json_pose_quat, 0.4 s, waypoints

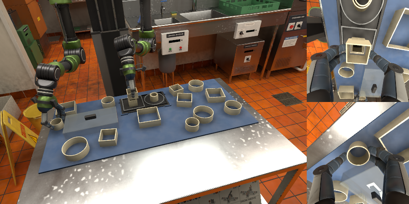R 507 -327 40, 0 0 -100, -87 49 0, 45, tips 0 -31 145, 12 31 146, -12 31 146. L 443 49 95, -1 0 -100, 100 0 -1, 48, tips 0 33 145, 12 -32 146, -12 -33 147. Base. Camera 1277 -9 626, -79 16 -59, 24 97 -6
{"right": {"position": [0.507, -0.327, 0.040], "rotation": [0.001, -0.503, 0.864, -0.001], "gripper": 0.045, "thumb": [0.000, -0.031, 0.145], "index": [0.012, 0.031, 0.146], "middle": [-0.012, 0.031, 0.146]}, "left": {"position": [0.443, 0.049, 0.095], "rotation": [0.001, -0.706, -0.708, 0.005], "gripper": 0.048, "thumb": [0.000, 0.033, 0.145], "index": [0.012, -0.032, 0.146], "middle": [-0.012, -0.033, 0.147]}, "base": [0.000, 0.000, 0.000]}

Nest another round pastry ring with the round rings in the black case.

{"right": {"gripper": 0.030, "thumb": [0.000, -0.026, 0.145], "index": [0.012, 0.027, 0.146], "middle": [-0.012, 0.027, 0.146]}, "left": {"position": [0.443, 0.046, 0.088], "rotation": [0.002, -0.706, -0.708, 0.007], "gripper": 0.033, "thumb": [0.000, 0.027, 0.144], "index": [0.012, -0.028, 0.146], "middle": [-0.012, -0.028, 0.146]}}
